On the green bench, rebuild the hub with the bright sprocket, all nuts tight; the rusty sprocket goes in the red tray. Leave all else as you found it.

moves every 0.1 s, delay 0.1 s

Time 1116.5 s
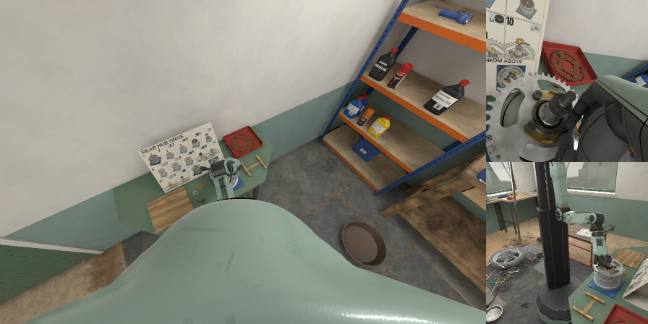C558 R485712361497600492537508593000t522541629i524569631m508552590r487548580e501664253 E497558

R500501499499522500500t501505497i501496497m500500498r500501498
R500501498499530500500t501509496i501494496m500499496r500500496
R499500498500535500500t501510496i501492496
R499500498500538500500m500500496r500500496
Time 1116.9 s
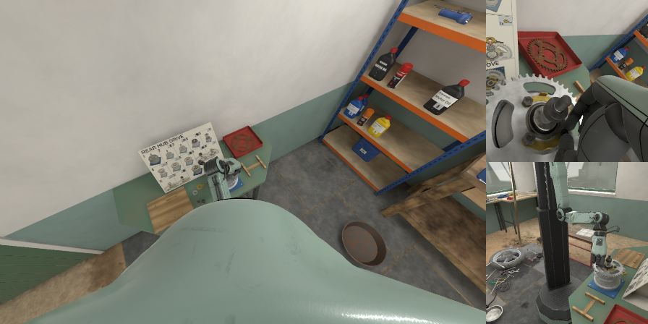C558 R485712360494600494568509572000t522541629i524568630m508552587r487548577e497663259 E497558

R499500499500539500500m500500496r500500497
R499500499499541500500m500500496r500500497
R499500499499541500500m500500496r500501497
R499500500499527500500
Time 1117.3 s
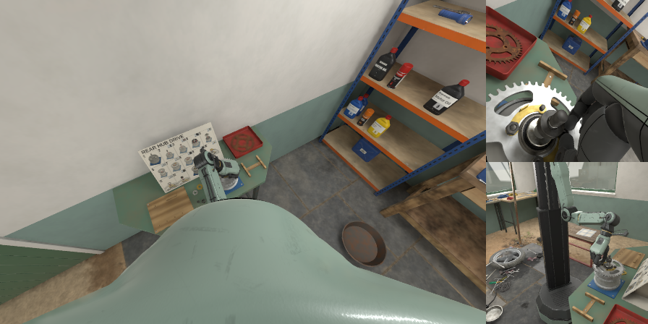C558 R484712360491600499598509520000t522542629i524568631m508552582r487548573e491659272 E497558

R500500501499510500500t502510495m500500496r500501497
R501500501499502500500
Rm500501497r500501497
R501500501500500500500t501508496i501493496
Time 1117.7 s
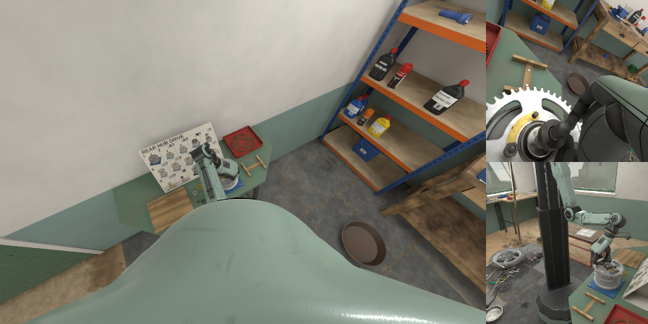C558 R484712360492600500600508503000t522541629i524568631m508552577r487550570e490658275 E497558

R501499501t501504498i501497498m500500501r500501500
R501498501500498500500t500499500i500501500r500499502
R502497502500485500500
R502496502500469501500t500499500
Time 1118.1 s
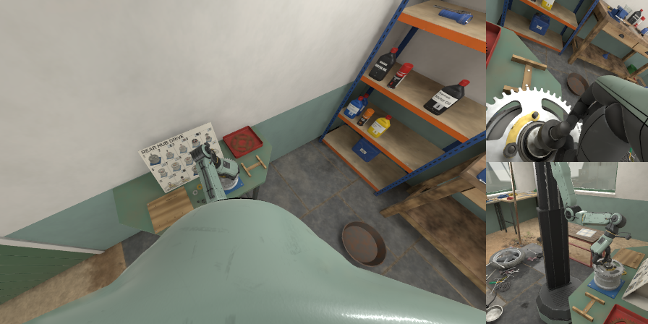C558 R484712360492600500599508507000t522541629i525568630m508552578r487550570e491659273 E497558

R502498501500461501500t500498500i499504500m500500502r500500502
R501500500500460500500i499505500m500500507r500499505
R500501501501460500500m500500507r500499507
R500502502501462500500t500500499m499500507r500499506
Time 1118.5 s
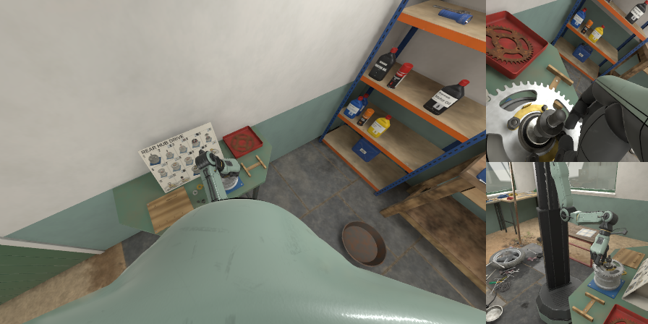C558 R485711360493600494580509560004t522539629i524573631m508552583r487549574e497662261 E497558

R500503501501465500500m499500505r500500504
R500503501501466500500m500500503
R500502501501473501500i500499500m500501502r500500502
R500501501501487501500r500500501
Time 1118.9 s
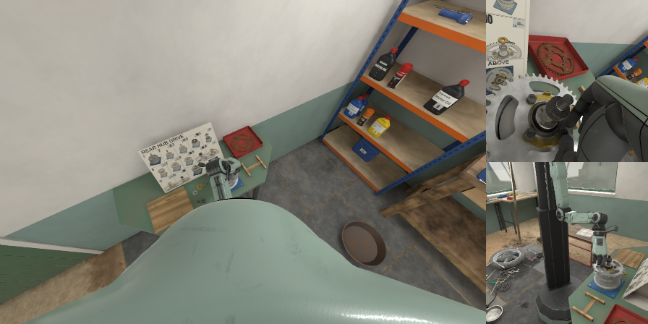C558 R485712361497600492539508592005t522539628i524574631m508552588r487548579e501663253 E497558

R500501500500497500500
hold
hold
hold
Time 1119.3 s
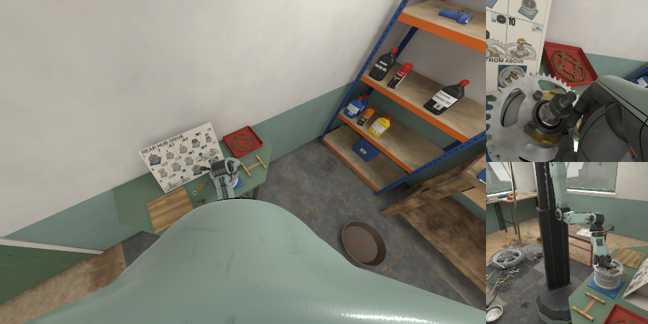C558 R485712361497600492533509594005t522539628i524574631m508553589r487548580e501664253 E497558

Ri500498500
R500500499500501500500t501504501i501495500
R500500500500502500500i501495500
R500500500500503500500t500504500i500495500
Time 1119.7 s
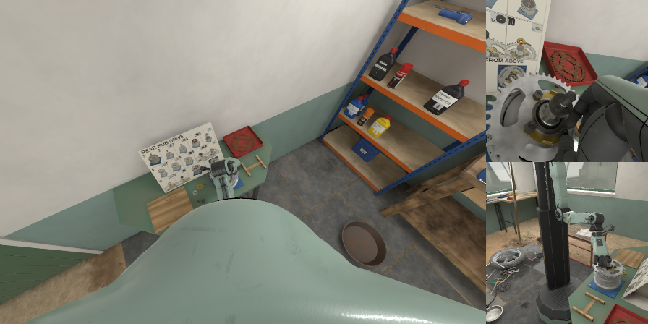C558 R485712361497600492534509594001t522541629i524570631m508553589r487548580e501664253 E497558

R500499500500507500500t500499500i500495500
R500500500500513500500t500501499i500498499
R500501499500523500500t501505497i501495497m500500498r500500498
R500501498500531500500t501509495i501493495m500500496r500500496
